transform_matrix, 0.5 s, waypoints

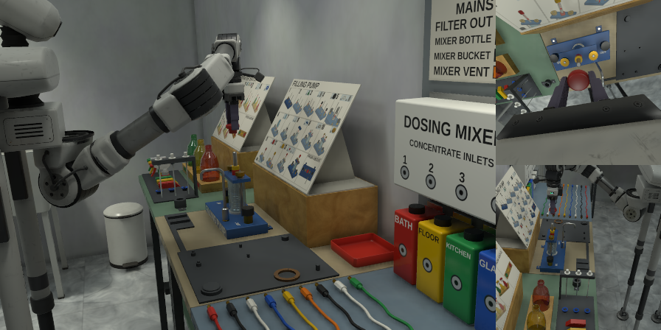R 687 181 289, 0 0 -100, -1 -100 0, 38. Base. Camera 315 -1135 485, 29 93 -23, 95 -31 -5
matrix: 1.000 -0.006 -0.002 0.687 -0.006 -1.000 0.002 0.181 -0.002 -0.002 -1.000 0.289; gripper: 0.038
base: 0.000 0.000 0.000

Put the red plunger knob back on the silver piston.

matrix: 1.000 -0.006 -0.002 0.688 -0.006 -1.000 0.002 0.180 -0.002 -0.002 -1.000 0.267; gripper: 0.000
